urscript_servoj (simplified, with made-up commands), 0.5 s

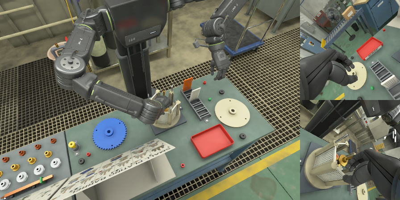R joints 96 34 -114 84 145 -68 -119, 481 -79 149, 9 27 -96, -81 59 9, 16, tips 12 25 104, 20 54 105, 5 53 105, -9 35 54, -18 33 49. L joints 121 57 -124 131 60 -63 80, 471 187 223, 0 0 -100, -100 5 0, 17, tips 13 -24 105, 19 -54 106, 6 -54 105, -8 -34 55, -18 -33 50. Torso joints 774. Base. Camera 837 -281 824, -53 21 -82, 44 90 -6
right: servoj([1.6735, 0.5895, -1.9874, 1.4611, 2.5374, -1.1834, -2.0822])
right: rq_move(203)
right: set_thumb([0.012, 0.025, 0.104])
right: set_index([0.020, 0.054, 0.105])
right: set_middle([0.005, 0.053, 0.105])
right: set_ring([-0.009, 0.035, 0.054])
right: set_little([-0.018, 0.033, 0.049])
left: servoj([2.1139, 0.9884, -2.1616, 2.2833, 1.0506, -1.0921, 1.3967])
left: rq_move(201)
left: set_thumb([0.013, -0.024, 0.105])
left: set_index([0.019, -0.054, 0.106])
left: set_middle([0.006, -0.054, 0.105])
left: set_ring([-0.008, -0.034, 0.055])
left: set_little([-0.018, -0.033, 0.050])
set_torso([0.774])
set_base([0.000, 0.000, 0.0000])

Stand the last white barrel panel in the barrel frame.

right: servoj([1.7790, 0.6798, -1.9731, 1.6108, 2.5185, -1.0552, -1.7963])
right: rq_move(202)
right: set_thumb([0.013, 0.024, 0.104])
right: set_middle([0.005, 0.054, 0.105])
right: set_ring([-0.009, 0.034, 0.055])
right: set_little([-0.018, 0.032, 0.049])
left: servoj([1.9057, 0.8017, -2.1773, 2.3839, 0.7676, -1.1916, 1.7673])
left: rq_move(200)
left: set_thumb([0.013, -0.025, 0.105])
left: set_middle([0.006, -0.055, 0.106])
set_torso([0.776])
set_base([0.000, 0.000, 0.0002])
